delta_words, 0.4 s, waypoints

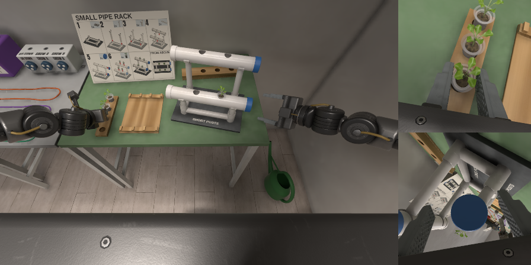R 249 536 440, -68 42 60, -14 72 -68, 80. L -416 607 465, -10 70 70, 99 -1 15, 28. Base. Head 0 59. Camera 664, 0 85 52, 100 0 0

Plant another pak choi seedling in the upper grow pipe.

R right 0 tipnear 1 L right 26 up 58 away 7 cw 1 close 3 B500500499
